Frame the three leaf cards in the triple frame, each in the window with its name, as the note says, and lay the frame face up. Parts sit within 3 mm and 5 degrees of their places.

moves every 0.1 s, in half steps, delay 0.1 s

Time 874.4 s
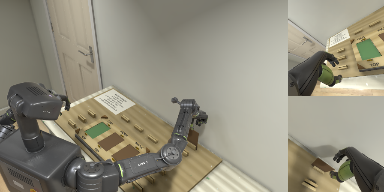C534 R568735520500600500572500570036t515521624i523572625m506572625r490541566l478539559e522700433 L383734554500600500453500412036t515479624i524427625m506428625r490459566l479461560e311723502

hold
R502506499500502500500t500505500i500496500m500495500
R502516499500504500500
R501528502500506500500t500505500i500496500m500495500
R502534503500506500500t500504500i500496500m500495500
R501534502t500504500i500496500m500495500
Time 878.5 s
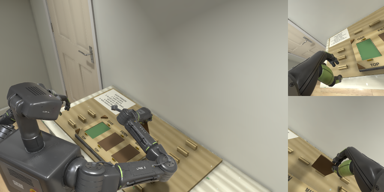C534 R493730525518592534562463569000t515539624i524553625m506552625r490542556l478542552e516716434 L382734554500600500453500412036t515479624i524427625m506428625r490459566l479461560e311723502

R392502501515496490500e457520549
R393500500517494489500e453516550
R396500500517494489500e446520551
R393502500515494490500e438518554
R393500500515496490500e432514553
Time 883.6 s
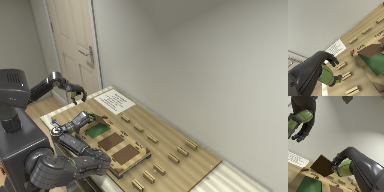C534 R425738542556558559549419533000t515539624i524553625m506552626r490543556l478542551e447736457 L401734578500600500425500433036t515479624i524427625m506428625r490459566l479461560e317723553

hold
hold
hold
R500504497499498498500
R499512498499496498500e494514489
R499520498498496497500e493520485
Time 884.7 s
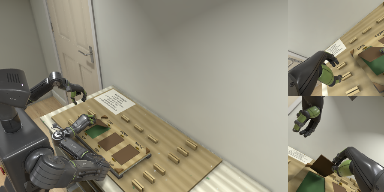C534 R425745543554558560545419538000t515539624i524553625m506552626r490543556l478542551e445742452 L401734578500600500425500433036t515479624i524427625m506428625r490459566l479461560e316723553

R504510492502500499500e492516486
R507504489502502499500e494514487
R507500489500502497500e494512489
R504498492498502494500e494508492
R498500501493502491500e490502503
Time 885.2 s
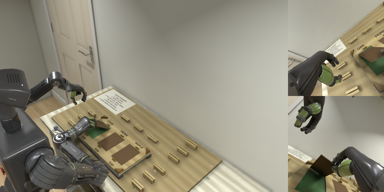C534 R426747541556557560543418538000t515539624i524553625m506552626r490543556l478542551e443746449 L401734578500600500425500433036t515479624i524427625m506428625r490459566l479461560e316723553

R493502511489502489500
R494502512491502489500t499510497m500493496
R499500508495500491500
R500498503
R500498497500500500500
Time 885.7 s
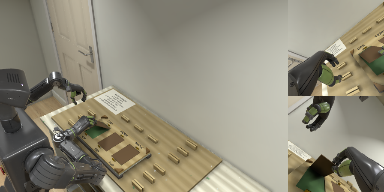C534 R426748544562556555536417543000t515539624i524553625m507552625r490543556l478542551e441745451 L401734578500600500426500433036t515479624i524427625m506428625r490459566l479461560e316723553

hold
hold
R501502494489500511500t500508497i499497499m499495497 Lt500495500i499505500m501504500
R500508490480500523500t500503499i500499500m500498499
R496520488475500527500t500499500i500501500m500501500 Li500505500m500504500
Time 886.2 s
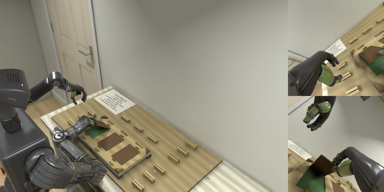C534 R425749543558562552541422547000t515539624i524553625m507552625r490543556l478542551e440746451 L401734578500600500425500433032t515477624i524430625m506429625r490459566l479461560e316723553

R490532487475500527500t500497500i500503500m500503500e490504500 Lt500499500i500501500m500501500
R491540489475500527500t500495500i500506500m500506500e497496505 Lt501495499i500503499m500502499r500500498l500499498
R497542492475500527500t500484499i501516500m500516499r500498504l501499504e505490509 Lt500499500i500501500m500501500r500501500l500500499
R502536499475500527500t500480499i500517500m500519499r500499504l500499503e510484515 Lt500495499i500503500m500502500r500500499l500500499
R504524502477500526500t500485499i500512500m500514500r500498507l501498506e513478520 Lt500496499i500502500m500502500r500500497l500500497
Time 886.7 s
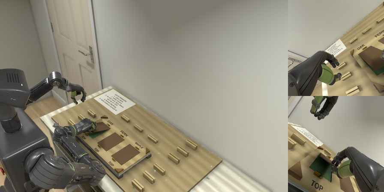C534 R423760540539585534558448563020t515528625i524564625m507563625r490542557l478541552e441744452 L401734578500600500426500433024t515472624i524434625m506433625r490460565l479461559e316723553

R503510500477500526500t500495500l500499503e516474523 Lt500499500i499500500m500500501r500500501l500500501
R500500497479500525500t500502500r500500504e513472523 Lt500503501i500499500
R495498494482500519500t500502501r500500502l500500502e509478518 Lr500500502l500500502
R491498492486500514500r500500502e506484513 Lr500500501l500500501
R490498490490500510500t500502500r500500502e505488509
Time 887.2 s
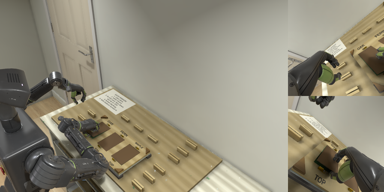C534 R422763540520597516567475570037t515520624i524572625m507573625r490541564l478539557e444739457 L401734578500600500425500433024t515472624i524434625m506433626r490460566l479461559e316723553

R491492489493500508500r500500502l501500502e506486508
R495478491t500501500e513478513
R501466492501498502500e527468515 L501498494
R518460478504488499500e559462494 L505504481502502499500
R542462462509478498500e583468463 L512512463502506499500
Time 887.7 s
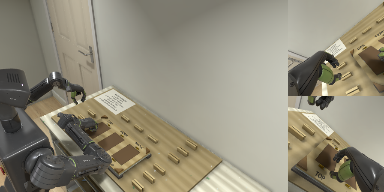C534 R421758538515598513566480572036t515521625i524572625m507573625r490541566l479539559e452732458 L401734577500600500425500433024t515473624i524434625m506433626r490460566l478461560e316723553

R558478451513472497500e591486428 L522522437503510498500
R563494445514468499500e588496402 L530530418503514495500
R565500444514466499500e586494386 L533536406505516493500
R563500445516466498500e576486379 L531540404505516493500
R565502446516466498500e565478370 L529544408505516493500
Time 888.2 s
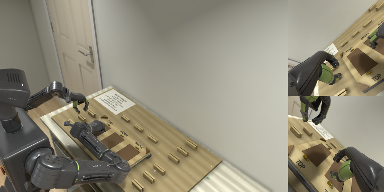C534 R437755525511595529543469585036t515521625i524572625m507573625r490541566l479539559e476728431 L408742558505600504418506443024t515473624i524434625m506433626r490460566l478461560e318732548

R565502446516466498500e551470368 L525548419503514495500
R565502446516466498500e541462368 L518552442502510496500
R565502444514466499500e531454374 L511554466
R565500446514466499500e519448388 L505540483
R566502448516466498500e512442402 L501528494500502500500
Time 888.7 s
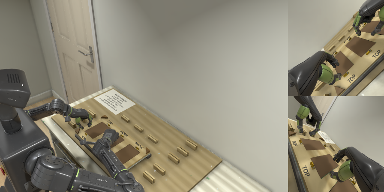C534 R455755511501590544514456589036t515521625i524572625m507573625r490541566l479539559e486717396 L414756542509599505414510450024t515473624i524434625m506433626r490460566l478461560e318740541

R563502448517466499500 L499514498
R563500448516466500500
R563498450514466499500
R559498456516468498500
R550500460512472499500
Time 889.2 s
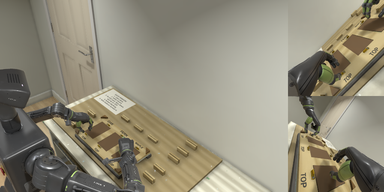C534 R473756497487582555486443581036t515521625i524572625m507573625r490541566l479539559e488699383 L414759541509599505413510451024t515473624i524434625m506433626r490460566l478461560e317740540

R537500466509478498500
R523498477507484499500
R514500486503490500500
R505498493
R499496498500498500500
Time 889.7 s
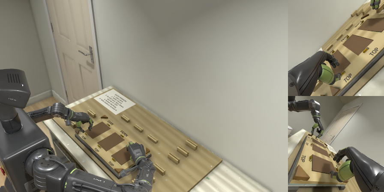C534 R481756490479579558473438574036t515521625i524572625m507573625r490541566l479539559e489695383 L414759541509599505413510451024t515473624i524434625m506433626r490460566l478461560e317740540

R497498500
hold
hold
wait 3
R496498501 L497498502
R494498502
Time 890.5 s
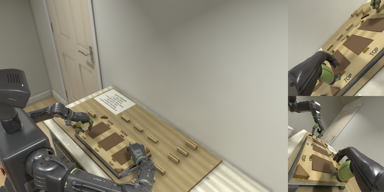C534 R481756490478579558473438574036t515521625i524572625m507573625r490541566l479539559e489695383 L414759542509599505413510451024t515473624i524434625m506433626r490460566l478461560e317740540

hold
hold
hold
R499508498t500511500i500489500m500490500 L497502500499498498500
R500520497t500512500i500488500m500488500 L496504501
R502530499t500506500i500495500m500494500 L494508502
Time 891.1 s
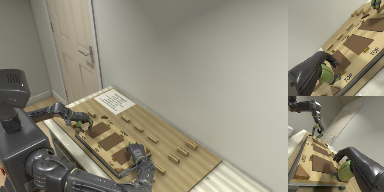C534 R481758490478579558473438574027t515526625i524567626m507568625r490541566l479539559e489697384 L414760542509599505414511450024t515473624i524434625m506433626r490460566l478461560e316740540

R500532500500502500500t500506498i499498499m499498499r500500499l500500499 L492508503
R499528498t500502500i500498500m499498500r500499500l500499500 L494506502499498498500
R499518498t500504499i500496500m500497500l500499500 L496506501
Rt500505499i500495499m500496499r500500498l500500498 L498518501
Rt500507498i499494498m500495498r500500497l501501497 L502526503
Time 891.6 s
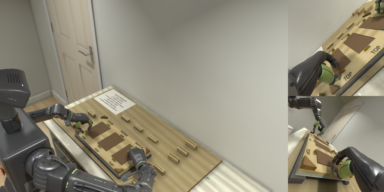C534 R481764490479579558473438574009t516537623i524560625m506561625r490540566l478539559e489701385 L413762543510599504415511449024t515473624i524434625m506433626r490460566l478461560e314740539

R497502500r500500497 L510520510
Rm500497499r500500497l501501497 L518506516
Rt499492503i501504502m500503502r500500502l500500502 L516502518
Ri501505502m500503502r500500502l500500502 L515502516500500500500
Rr500501503l500500502 L516504513t499492499m500501500
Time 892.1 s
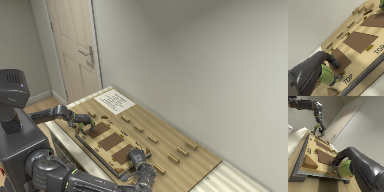C534 R481765490479579558473438574003t515540623i523557625m506559624r490540563l479540557e489701385 L416765545510599504414510449032t516480625i524434625m506433626r490460566l478461560e317741539

Rt500493501r500500502l500500502 L517504509t498490498
Rt500492502 L519504505t498488498
Rt500491502 L521504501t499486498
L520502497t501484498
Rt499490502 L518502494t503483497
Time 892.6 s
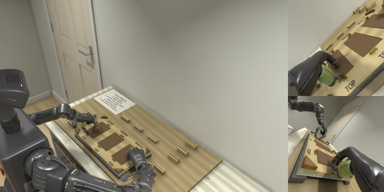C534 R481764490479579558473438574008t515537623i524560626m506560625r490540566l479539559e489701385 L420765546509600503414510450031t511480625i524434625m506434626r490460566l478461560e322743539

Rt499490502 L515500493t505485497
Rt498489502 L508498491t505490498
Rt498489502 Lt506495499
Rt497488502 L498496497t504501501
L489484506t501506502
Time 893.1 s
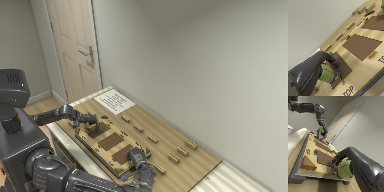C534 R481764491479578558473438574009t516537623i524560626m506560625r490540566l479539559e489701385 L423766545510599504414510450013t516462622i524434625m506434626r490460566l478461560e324744539

Rt497487503 L485472507t500508502
Rt497487503 L497478487t498508502
Rt497487503 L517492461t498506501
Rt497486502 L534496433
R502508496 L541496417
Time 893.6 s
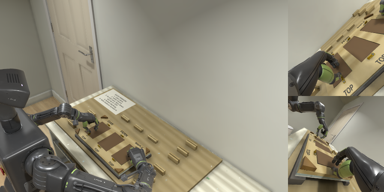C534 R481764491479578558473438574010t515535624i524560626m506560625r490540566l479539559e489701385 L424762540510599504414510450023t515472624i524434625m506434626r490460566l478461560e329746538

Rt497486502 L543496415
L541496422
Rt497485503 L532498434
L523500451
Rt496484503 L513514474
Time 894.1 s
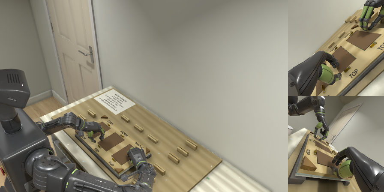C534 R481764491478578558473438574010t516535624i524560626m506560625r490540566l479539559e489701385 L434761520510599504414511450024t515473624i524434625m506434626r490460566l478461560e346753529

L506526495
Rt496483502 L509520511e497498505
Rt496483502 L515506519
Rt496483502 L518500519
Rt497483502 L517502515500498500500
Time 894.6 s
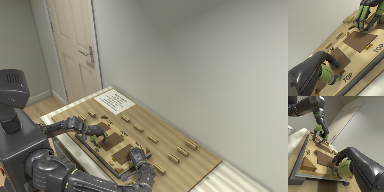C534 R481764491478578558473438574011t515535624i524560626m506560625r490540566l479539559e489701385 L438765520510599504414510450027t516476625i524434625m506434626r490460566l478461560e347753529

Rt497483502 L517502512t499496499
Rt497482502 L517502509t499494499
L518502504t500493499
L517502499t501493499
L516498495t502494499
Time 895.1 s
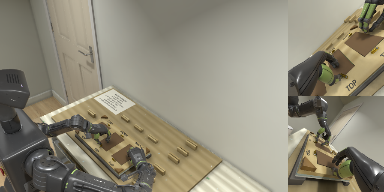C534 R481763491478578558473438574011t515534624i524560626m506560625r490540566l479539559e489701385 L443765522509599504414510449026t513475625i524434625m506434626r490460566l478461560e351753529

L514498492t502494499
L511498491
L507498492t503496499
Lt505497499
L502496496t507497500
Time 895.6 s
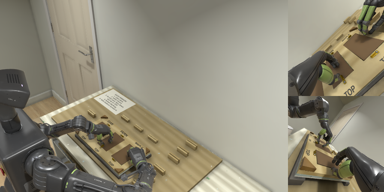C534 R481763491478578558473438574012t515533624i524560626m506560625r490540566l479539559e489701385 L445765521509599504414510449023t511472624i524434625m506434626r490460566l478461560e353753528

L494484502t508497500
L485472507
Rt496482502 L487478506t507499500
Rt496482502 Lt500502500
Lt497503500
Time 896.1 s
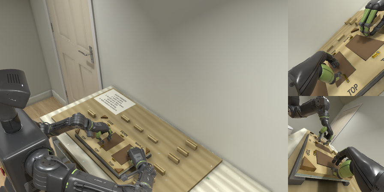C534 R481763491478578558473438574012t515534624i524560626m506560625r490540566l479539559e489701385 L443762522510599504414510449020t519469624i524434625m506434626r490460566l478461560e353752530

hold
L500498497
L507498487500498497500
L516496472503496495500
L529494449507492492500
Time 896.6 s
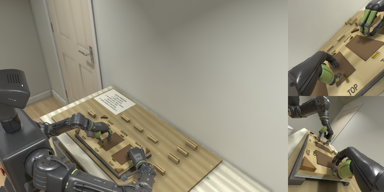C534 R481763491478578558473438574012t515533624i524560626m506560625r490540566l479539559e489701385 L445761520511599505415512448023t516472624i524434625m506434626r490460566l478461560e355753528

L541492429507488489500
L547492417509486488500e561510445
Rt496483502 L549492413510484487500e564504439
L548492419510484487500e560502437
L545494424510486487500e559492449
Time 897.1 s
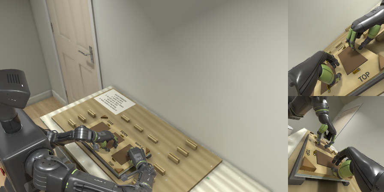C534 R481763491478578558473438573012t515533624i524560626m506560625r490540566l479539559e489701385 L457759500520597515424525440023t515472624i524434625m506434626r490460566l478461560e371755512

L537500437507490489500e550484473
L525510455504494492500e538482490
L513516477502496496500e520488502
L502518493e506494508
L497512500
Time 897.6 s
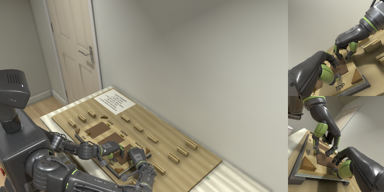C534 R481763491478578558473438573012t515534624i524560626m506560625r490540566l479539559e489701385 L465761488526594522431534436023t515472624i524434625m506434626r490460566l478461560e379752509

Rt497483502
hold
Rt497484502
hold
L498502501e502496506
L498508501e504494512
L498510501e503494510
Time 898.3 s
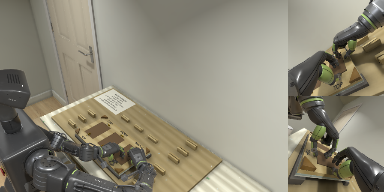C534 R481763491478578558473438574012t515534624i524560626m506560625r490540566l479539559e489701385 L465763488526594522431534436023t515472624i524434625m506434626r490460566l478461560e380751510

L497510500e502494509
R498498501500500500500 L498498501t500502501e499502496
hold
Rt498487502
Rt498489502
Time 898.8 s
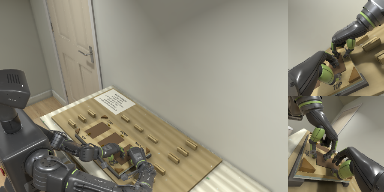C534 R481763491478578559473437573015t514530625i524560626m506560625r490540566l479539559e489700385 L465763488526594521431533436023t515472624i524434625m506434626r490460566l478461560e380751510

Rt498490501
Rt498491501
Rt498492501 L500500503t500502501
L505500509e506492511
Rt498493501 L507500515e509488518
Rt499494501 L507502515e509486518
L507502512e507488515
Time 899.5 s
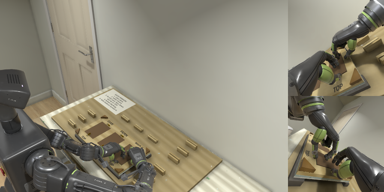C534 R481763491478578559473437573015t514530625i524560626m506560625r490540566l479539559e489700385 L466763489526594521431534436024t515473625i524434625m506434626r490460566l478461560e381749513

Rt499495501 L506502511e505492509
R499504498 L505500509t499501500
Rt499496501 L501500507502498499500
L498498504t500497499
Rt500496501 L498490501e509492508
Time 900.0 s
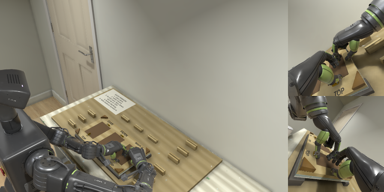C534 R481763491478578559473437573014t514531625i524560626m506560625r490540566l479539559e489700385 L468763491526594522431534436028t515476625i524434625m506434626r490460566l478461560e382748515

L496480498t500495499e515482516
Rt499496501 L491468495t500498499e522474518
Rt499496500 L488464491t500499500e522474515
Rt499497500 L491468492e520478512
L492478493e515484506
